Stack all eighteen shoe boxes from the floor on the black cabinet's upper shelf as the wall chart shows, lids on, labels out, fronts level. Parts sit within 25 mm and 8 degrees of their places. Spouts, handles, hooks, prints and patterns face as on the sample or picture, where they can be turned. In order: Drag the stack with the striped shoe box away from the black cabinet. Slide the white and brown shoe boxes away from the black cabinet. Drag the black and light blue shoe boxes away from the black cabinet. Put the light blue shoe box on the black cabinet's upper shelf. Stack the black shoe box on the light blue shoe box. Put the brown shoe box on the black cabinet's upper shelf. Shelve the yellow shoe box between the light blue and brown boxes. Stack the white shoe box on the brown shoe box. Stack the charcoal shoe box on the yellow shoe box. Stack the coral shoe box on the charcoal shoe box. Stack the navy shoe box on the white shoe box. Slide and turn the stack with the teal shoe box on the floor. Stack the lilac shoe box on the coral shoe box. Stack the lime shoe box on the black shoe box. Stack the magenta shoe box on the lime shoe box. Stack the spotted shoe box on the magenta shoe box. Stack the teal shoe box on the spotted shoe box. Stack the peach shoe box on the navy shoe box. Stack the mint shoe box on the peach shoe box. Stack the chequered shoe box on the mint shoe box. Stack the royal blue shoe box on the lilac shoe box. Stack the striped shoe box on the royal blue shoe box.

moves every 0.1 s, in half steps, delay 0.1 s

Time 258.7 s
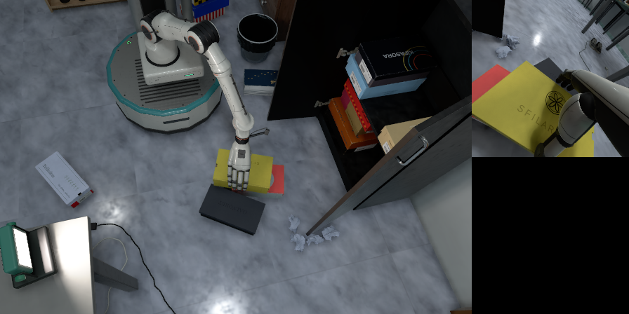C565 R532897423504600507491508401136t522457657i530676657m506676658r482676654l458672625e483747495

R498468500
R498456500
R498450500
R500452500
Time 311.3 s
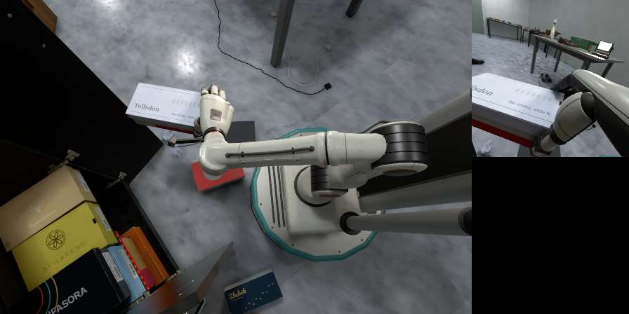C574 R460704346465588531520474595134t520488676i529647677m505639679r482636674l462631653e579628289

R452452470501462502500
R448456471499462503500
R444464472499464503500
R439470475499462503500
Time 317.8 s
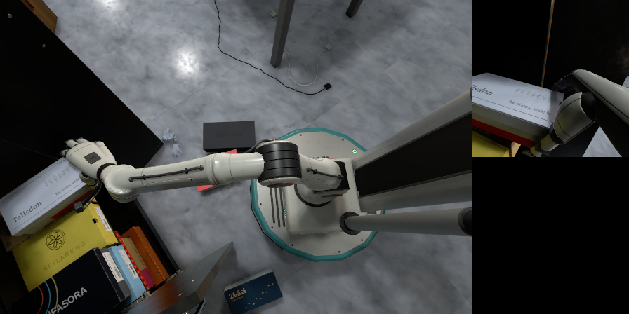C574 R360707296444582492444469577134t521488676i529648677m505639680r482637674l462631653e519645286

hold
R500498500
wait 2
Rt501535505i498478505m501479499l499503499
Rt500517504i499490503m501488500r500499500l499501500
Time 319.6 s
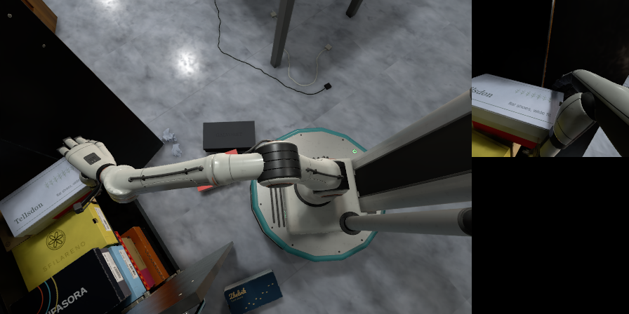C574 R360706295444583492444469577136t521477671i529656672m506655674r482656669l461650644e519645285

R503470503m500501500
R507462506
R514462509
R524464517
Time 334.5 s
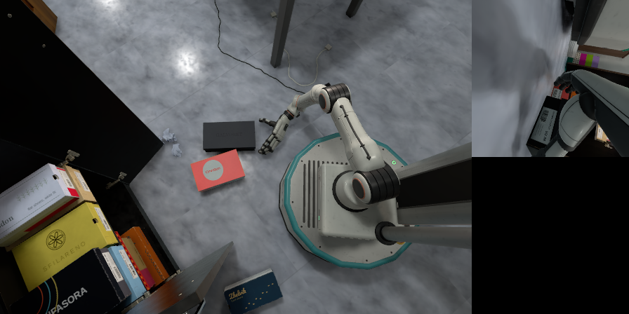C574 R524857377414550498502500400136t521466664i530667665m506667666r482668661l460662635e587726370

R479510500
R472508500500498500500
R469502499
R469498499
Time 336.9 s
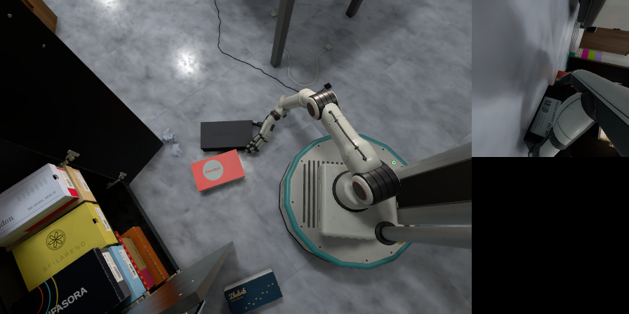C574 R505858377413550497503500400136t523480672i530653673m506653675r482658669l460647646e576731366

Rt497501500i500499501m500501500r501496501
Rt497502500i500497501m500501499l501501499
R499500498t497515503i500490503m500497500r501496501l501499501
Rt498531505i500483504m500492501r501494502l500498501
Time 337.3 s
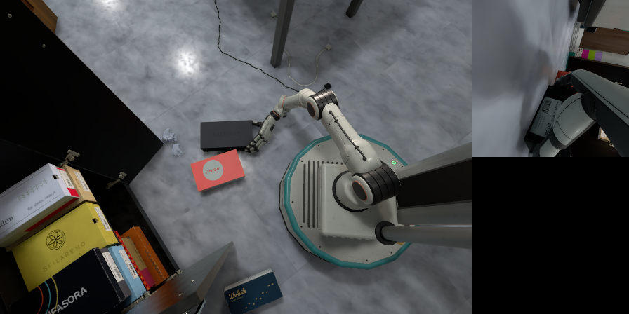C574 R505858377413550497503500400136t522480671i530653673m506653674r482657669l460649645e576731366

Rt499536506i500481505m500491502
Rt499533505l501497502
Rr501493502
hold
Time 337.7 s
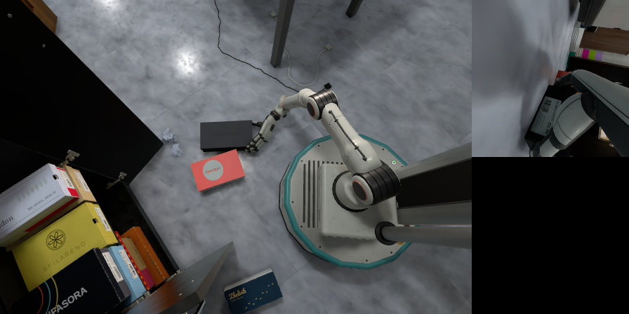C574 R505858377413550498503500400136t522484673i530652674m506650675r482656669l460649645e576731366

Rt498532504r501494502
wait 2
R500496496
R500490496
R499478498
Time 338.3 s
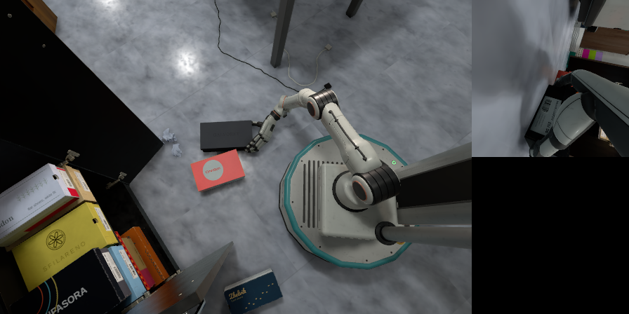C574 R505858377413550498503501400136t523485674i530653673m506651675r482656668l460649645e576730366

R499464503t495530503i499479506m499491501r501494502l502497501
R499448503t493529502i499478506
R498438501
R495426503
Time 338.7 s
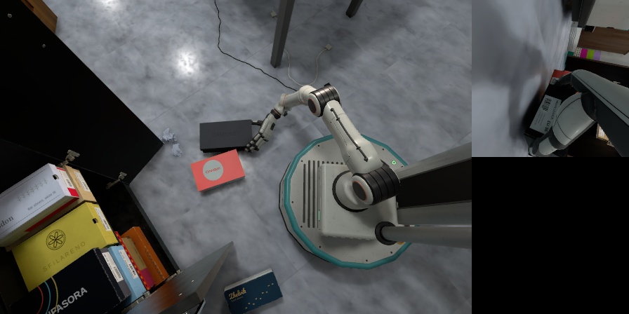C574 R505851377414550498503500400136t525487675i530656672m507653675r482658668l460648645e576723366

R491418505499498503500t491527501i500475506r502493502l503499501
R486408508499496503500
R480400509499494503500t490526501l504498501
R478396510499492503500
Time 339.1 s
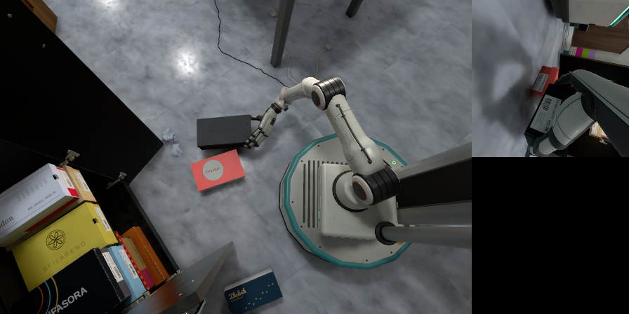C574 R504834378414550497503500400136t525489675i530656672m507654675r482658667l460648645e575707366

R475392509
R475392509499494503500t490526501r501493502l503497501
R476394507497492504500
R475390505498492505500t489525501m499488502r501494502l504497501
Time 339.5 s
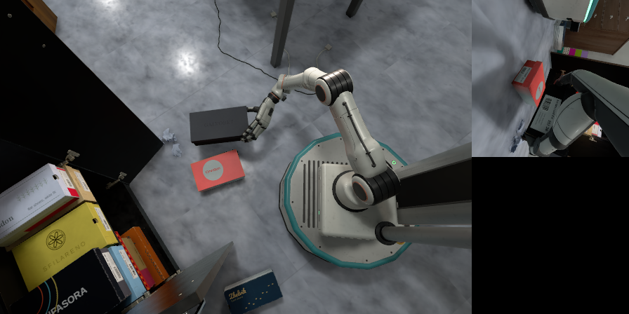C574 R499811380414550494508500400136t524489675i530655672m507654675r483658667l460648645e574691362

R476394502500494504500
R475392500499494503500l504499501
R477392499497494504500
R476390495498492505500
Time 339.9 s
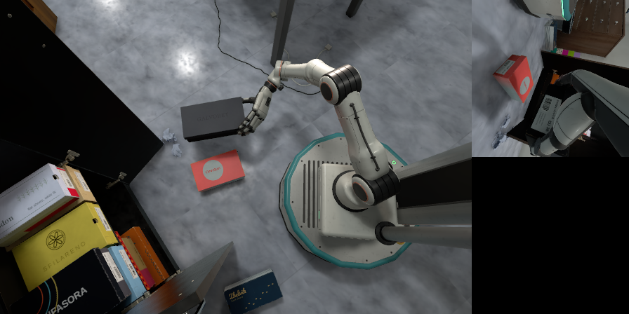C574 R493788380414549489512500401136t521489675i531656672m507654675r483659666l460648645e574677356

R479390491500492504500t492524501i499475507m498487502l504497502
R480392486499492503500
R482394480499492503500
R484394475500492504500t492523501i499474507r501492503l504500500
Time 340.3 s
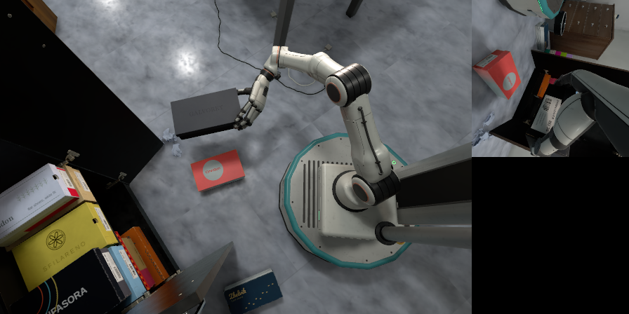C574 R489764378414548485518500402136t521489675i531656672m507654675r483659666l461647646e575666348

R485394469498492505500
R488400463497492504500
R492398457497492504500
R498404451498490505500t493522501l504498501
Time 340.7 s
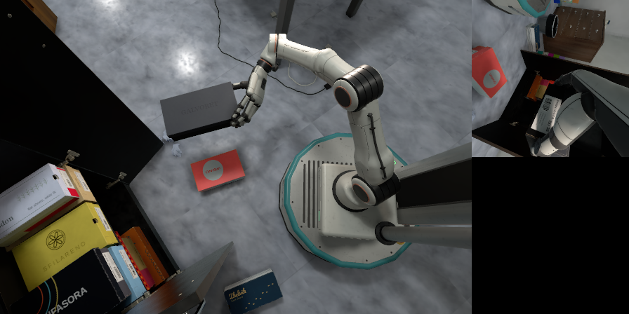C574 R486741372414547480523500403136t521489675i531656672m507654675r483659666l461648645e577655339

R501406444498490505500
R505412440497490504500
R507412434497490504500t494522501i499473507m497487502r500491503l504499500
R511422434499490503500
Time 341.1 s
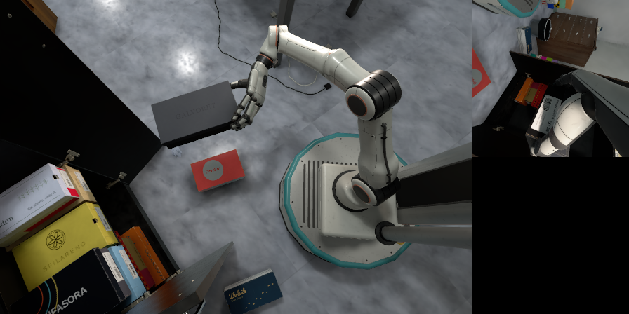C574 R486721360415545474529500404136t521489675i531656672m507654675r483659666l461647646e580645328

R512432440499492503500
R512448452497492502500t494522501l504501499
R509466467497494502500
R504482482
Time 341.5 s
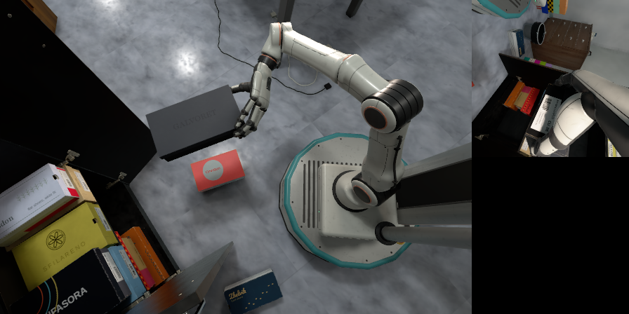C574 R488706347416545470534500406136t522489675i531656672m506654675r483658666l461646646e585638318

hold
hold
R501500502499498503500
R502498499
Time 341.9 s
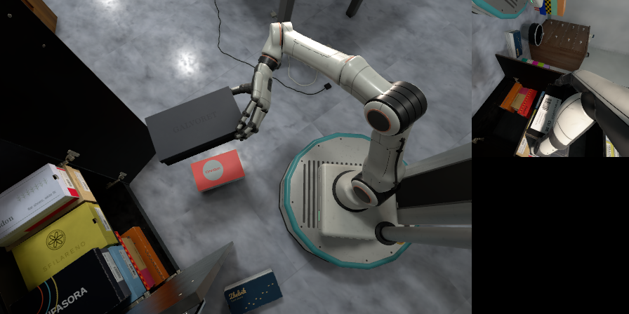C574 R489704344416544468535500406136t522488675i531656672m506654675r483658666l461646646e586637316

R502498499
B501500501
Rt494522501i498472507l504502499 B509501507
B522502519
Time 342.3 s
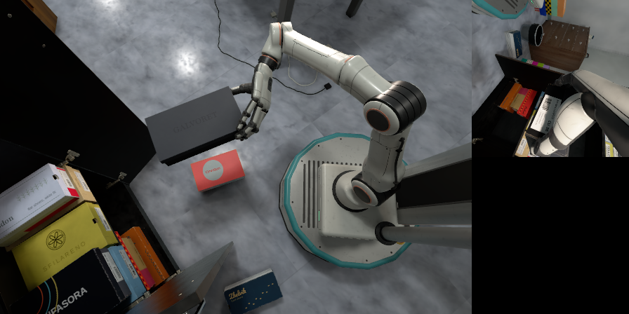C574 R489704344416544468536500407136t522488675i531656672m506654675r483658666l461646646e586637317

B537503533
Rl504499500 B549504543
B555505549
Rr500491504l504500500 B557506551
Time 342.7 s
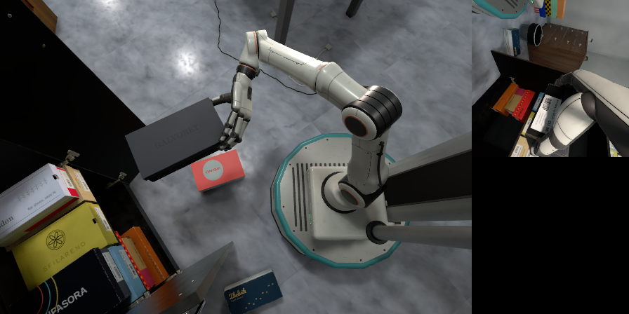C574 R470704332419543460544500410136t522488675i531656672m506654675r483658666l461647645e569637313

B554506549
B546505542
Rt495523501r501489504 B532504530
Rl504501499 B517502517
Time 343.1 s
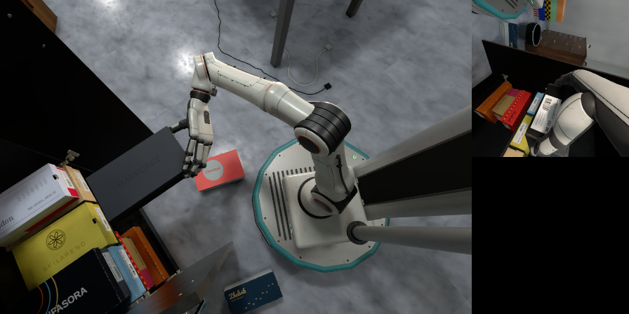C574 R440705308426544449557500418136t522488675i530656672m506654675r482658667l461647646e542637303

hold
hold
Rt493523501m499488501l504503498
hold
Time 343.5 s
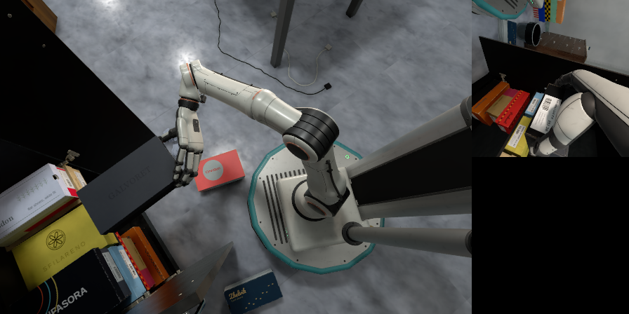C574 R436704302427544447559500419136t524488675i530656672m506654675r482657667l461646646e537637301

hold
hold
R495498495l504500500
R487498491500502500500
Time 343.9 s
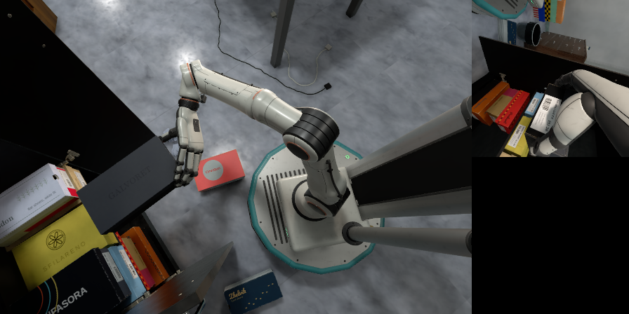C574 R436704302427544447559500419136t524488675i530656672m506654675r482657667l461649645e537637301

R477498483500504500500
R467496477500504502500
R458498472499504502500
R452502467499504502500
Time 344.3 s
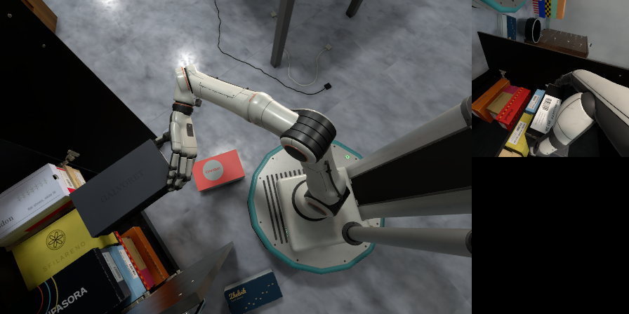C574 R429704298426544449557500418136t524488675i530656672m506653675r482657667l461649645e535638300

R449504463
R446504458
R442504457
R444504459t492523501l504499501
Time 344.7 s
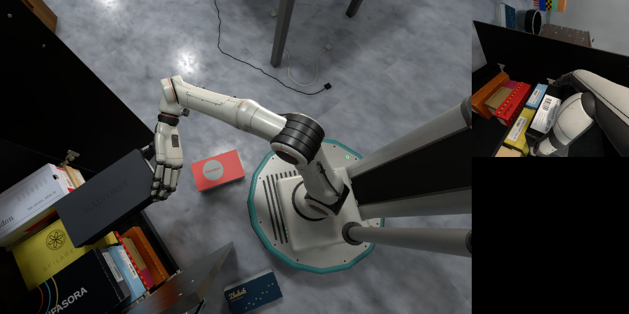C574 R418706290426544450556500417136t524488675i530656672m506653675r482657667l461649645e530640299

R444504459
R444506459
R444506459l504501499
R444504457
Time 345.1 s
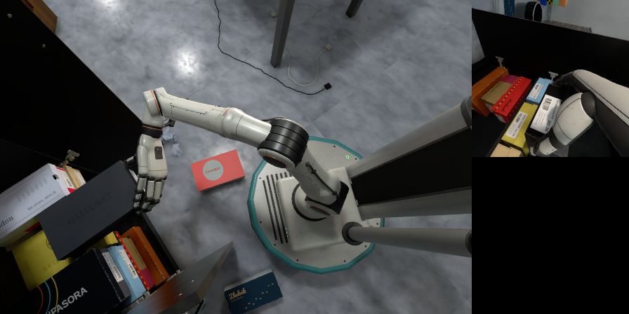C574 R405708281426544450556500417136t524488675i530655672m506653675r482657667l461648645e522644298

R444502459
R446504460
R451504461
R458502463
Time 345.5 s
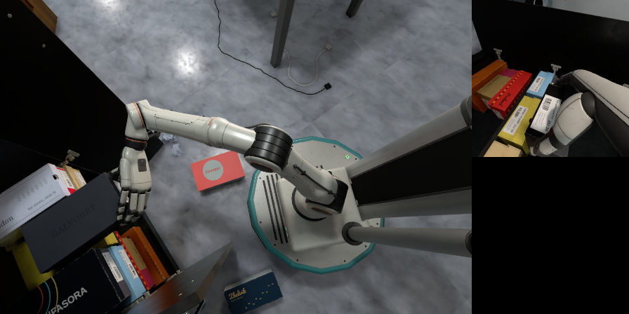C574 R393709272426545450556500417136t524488675i530655672m506653675r482657667l461649645e514649296

R461500467
R465502470
R471504474
R476504479
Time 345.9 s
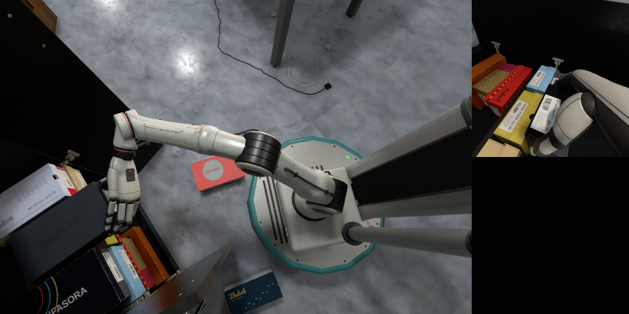C574 R384711265426544450556500417136t524488675i530655672m506653675r482657667l461648645e508654294

R482502486
R490502492t491524501i499471507m500489501
R497500497
hold
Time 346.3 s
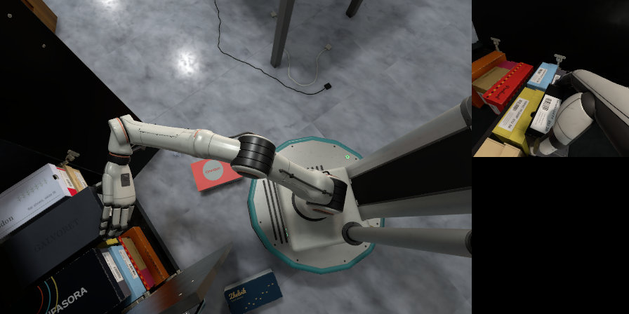C574 R381712262426544450556500417136t523488675i531655672m507653675r483657667l462648645e505657293

hold
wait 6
R502500500
R502504500
R502508500
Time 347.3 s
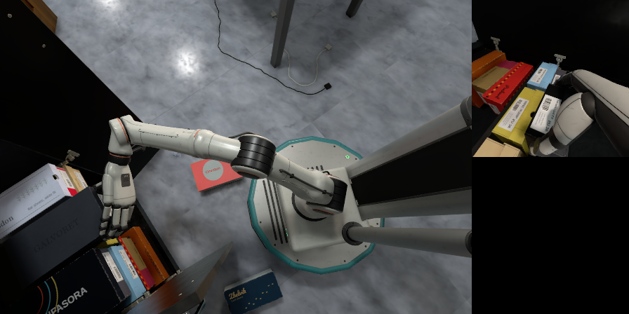C574 R381712262425544450556500417136t523488675i531655672m507653675r483657667l462648645e505657293

R502508501
R502508501
R502510500
R502510500
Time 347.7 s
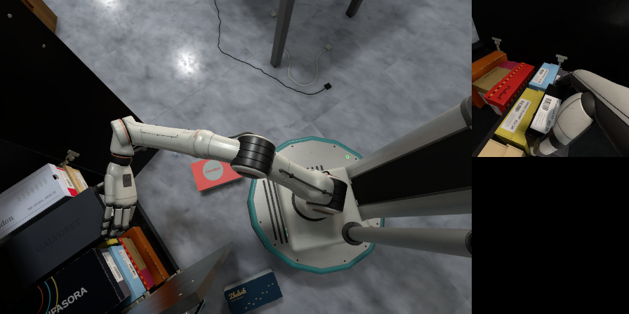C574 R381714262425543450556500417136t523488675i531655672m507653675r483657667l462648645e505657293

R502496500i499471507r501490504l502500500
hold
hold
hold
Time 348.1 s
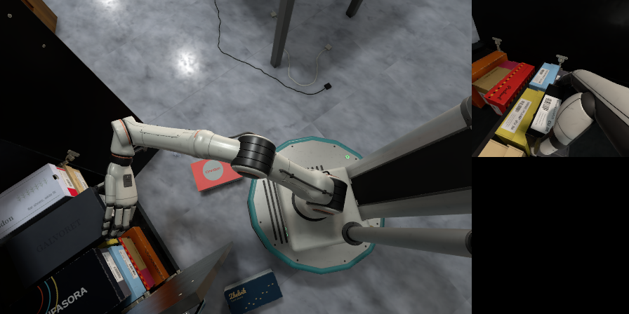C574 R381714262425544450556500417136t522488675i531655672m507653675r483658667l461649645e505657293

R500496500
hold
Rt494523501m499489502r501489504
R502498500500500500500t496512502i499484505m500494501r500494502l501500500
Rt500501500i500498501m500499500r500499500l501500500
Rt500499500i500501499m500501499r500501499l500501499
Ri500501499m500502499r500502499
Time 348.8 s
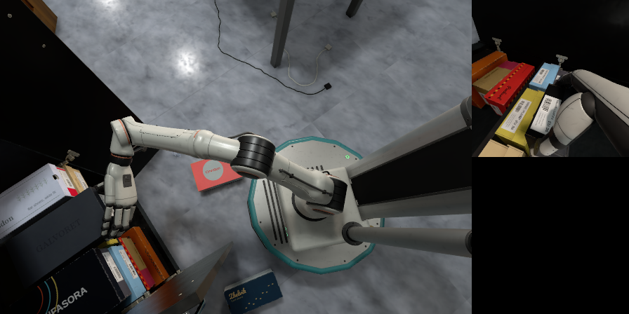C574 R381714262425544450556500417136t522485674i531657672m507654675r483659667l461649645e505657293

Rt499500501i500501499m500502499r500502499l500503498
Rt499501501i500502499m500502498r500503498l500506496
Rt499496499i499508493m500508494r500505496l501508495
Rt499485492i498515487m499508492r500513490l500515489
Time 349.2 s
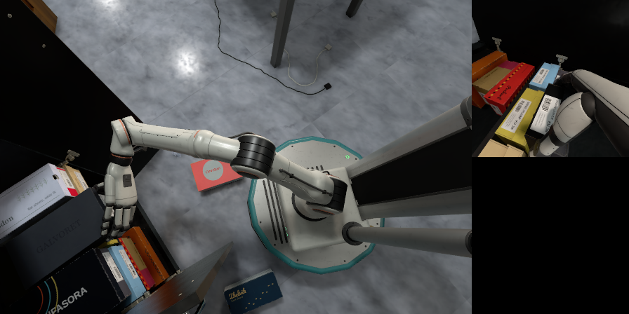C574 R381714262425544450556500417136t522481674i531660670m507657672r483662664l462649644e505657293

Rt499480487i499518485m499513490r500515487l499519484
Rt500487490i500511492m499511492r500510491l498511490
Rt499498497i500502499m500506497l499502498
Rt500502500i500497503m500500501r499499501
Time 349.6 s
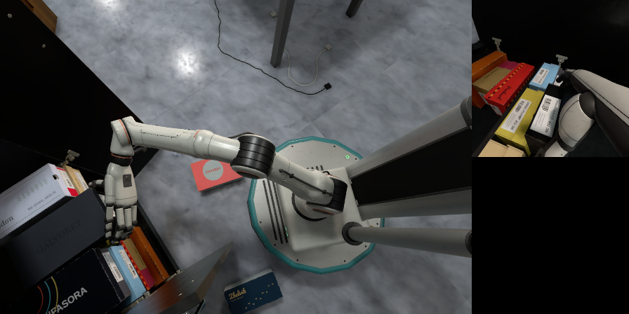C574 R381714262425544450556500417136t522466664i530677655m506672661r483677652l461664633e505657293

Ri500496504m500497503r499498503
Ri500496504m500496504r500496504
Rt500499500i500496504m500496503r500496504
Ri500495504r500496504
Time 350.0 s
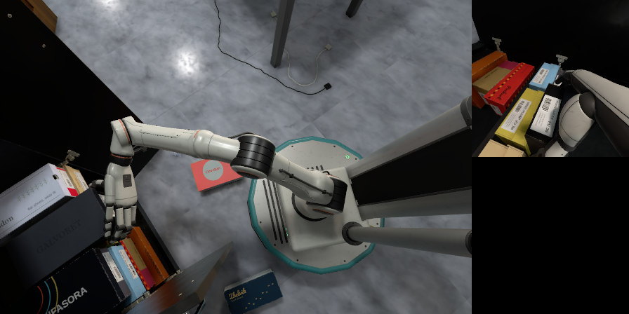C574 R381714262425544450556500417136t521467664i530672660m506669665r482674655l461661635e505657293

R502498501i500495504r500496504
R507498504r500496504
R513498509
R520496513
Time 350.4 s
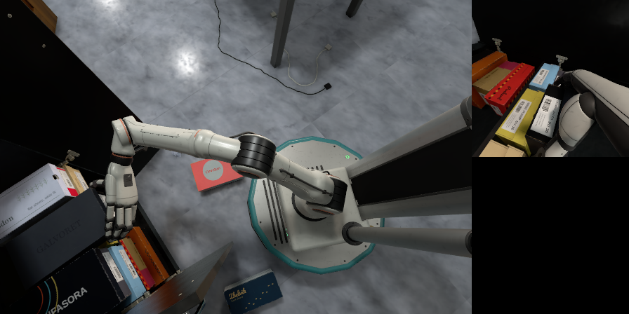C574 R382714263425544450556500417136t521466664i530667665m506667666r482669660l461661635e505657293

R528498520
R535498524
R535498524500498498500t500504503i500495504m500495504r500494504l499493505
R530498521500496498500t500510507i500490508m500490508r500488508l499488509
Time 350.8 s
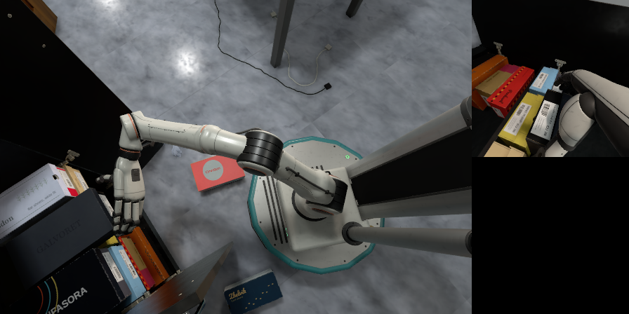C574 R388714267425543450556500417136t521466664i530667665m506667666r482668661l461661636e509653295

R522500515502496500500t500510506i500488508m500488508r500487508l499488508
R517500510502494500500t500509505i500486508m500488507r500488507l500491506
R513498509500494500500t500506503i500487506m500488505r500488504l500491505
R508498508500494500500t500506503i500487504m500488503r500489502l500490505
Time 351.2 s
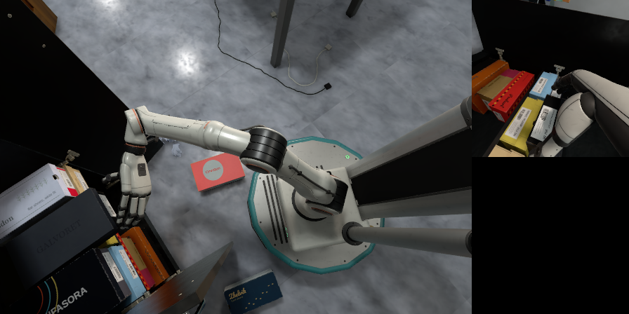C574 R392714270427544447559500419136t521478672i530652675m506652676r482652671l461643648e511652296

R508498506500494498500t500508504i500489502m500489501r500490501l500493503
R508500506500494498500t500510504i500491500m500488500r500488500
R510498506500494500500t500511503i500489500m500488500r500487500l500498501
R510496506500494500500t500509501m500495500r500495500l500498501
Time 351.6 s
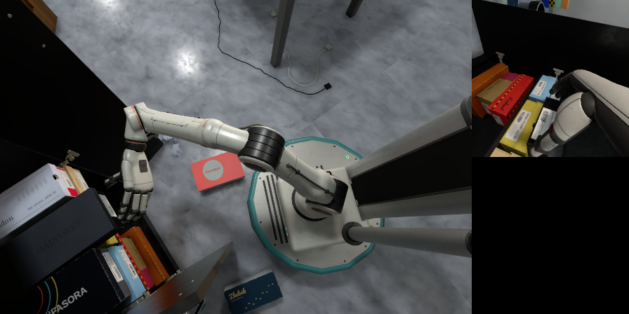C574 R394714272430544444562500422126t521488676i530636678m506636678r482636672l461634652e510653297

R508498506500494500500t500510500i500496500m500495500r500496500
R508500506500494500500t500510500i500498500
R505500505500494500500t500501500m500498500
R503498503500496500500t501513501i500491500m500495500
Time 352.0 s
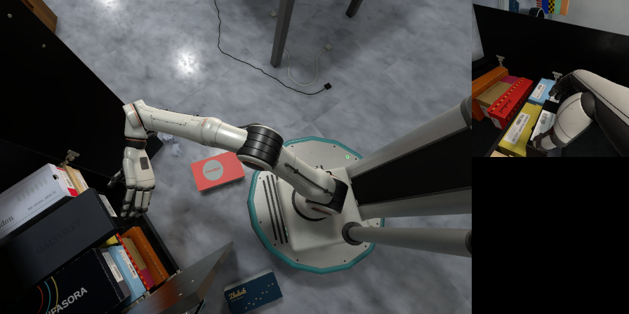C574 R396714273432544441566500425106t521501677i530629678m506630678r483630672l461632653e509654298

R500500500500498500500t500502500i500500499m500499500
R497500497t500501499i500502500
R495500495t500497499i500505500
R492500494
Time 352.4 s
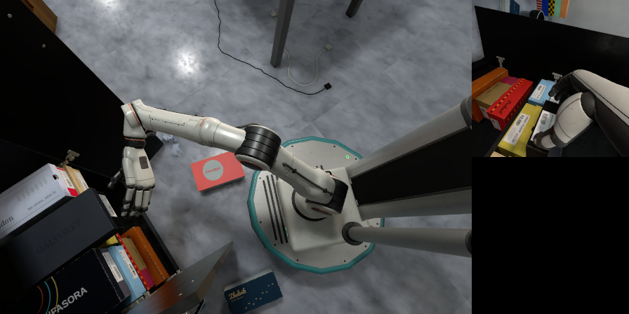C574 R396714273433544440567500426102t521504677i530628678m506628678r482630672l461632653e508656299

R492500492
R489500490
R487498489
R486498487
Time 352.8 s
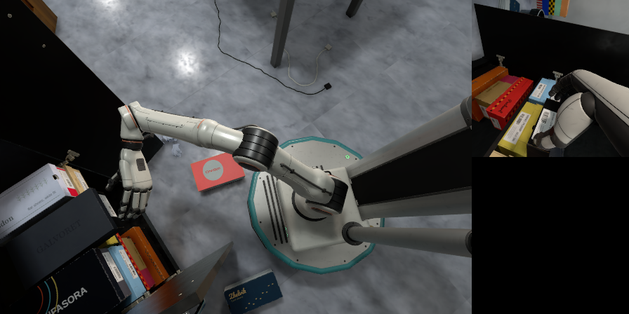C574 R393715271433544440567500426103t522504677i530629678m506628678r482630672l461632653e506657298

R484498486
R480498485500500500500
R474498480
R471498474
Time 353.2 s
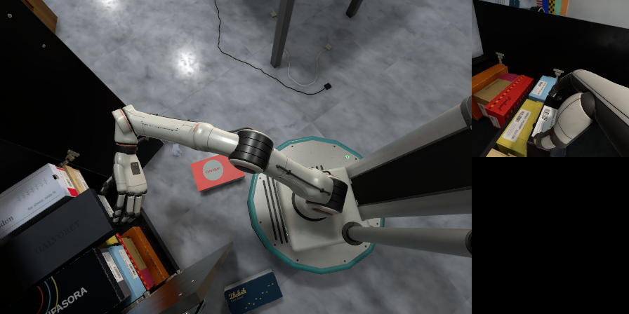C574 R389715268434544440567500426103t522504677i530629678m506629678r483630672l461632653e504660298

R468498471
R465496470
R465498470
R471498474
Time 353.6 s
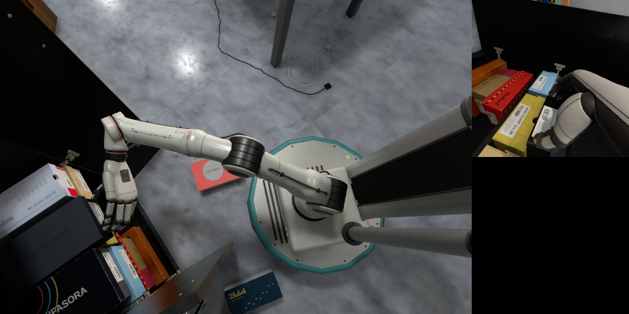C574 R381715261434545440567499426103t522504677i530629678m506629678r482630672l461632653e499665296

R476498479
R481496484
R487498489
R492498494
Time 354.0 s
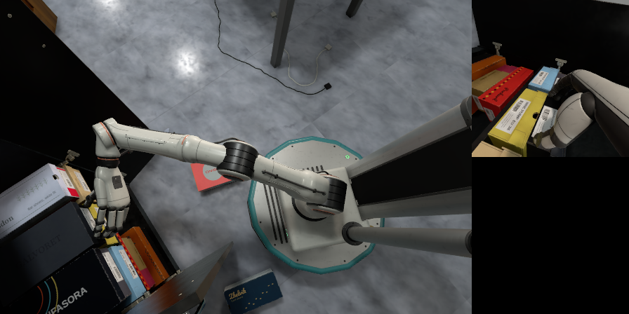C574 R376715257434545440567500426103t522504677i530629678m506629678r483630672l461632653e494671294

R497498497
R500498498
hold
hold
R512498507
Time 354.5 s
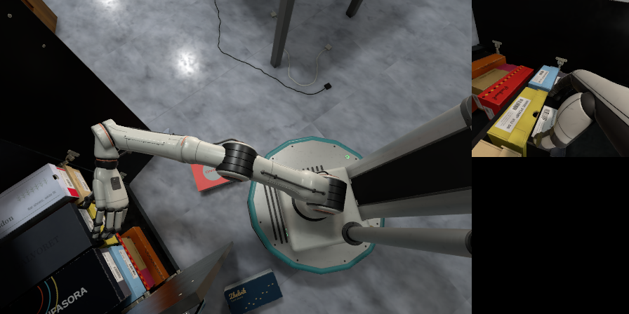C574 R375715256433544440567500426103t522504677i530629678m506629678r483630672l461632653e494672294

R523498519
R536496528
R543496530
R542498526
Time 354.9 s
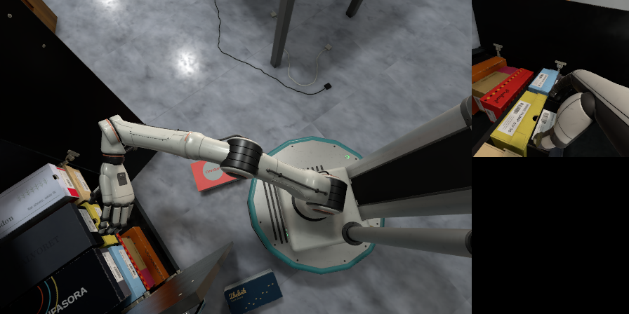C574 R381715261433544440567500425103t522504677i530629678m506629678r482630672l461632653e497667295

R532500521
R519500510
R507498502
hold
